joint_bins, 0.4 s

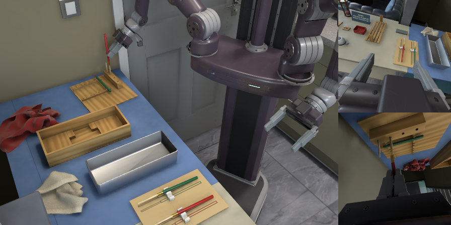R joints 106 55 2 106 -91 -47 22, 93 -654 157, 65 -39 -66, 51 86 -1, 8. L joints 42 1 45 130 -71 -61 5, 381 230 277, 79 -39 -47, -44 -90 2, 94. Torso joints 801. Base. Camera 1156 295 971, -66 -38 -65, -50 87 0

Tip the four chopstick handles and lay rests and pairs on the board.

128 129 128 127 128 127 128 0 128 128 128 128 128 128 128 255 128 128 128 128
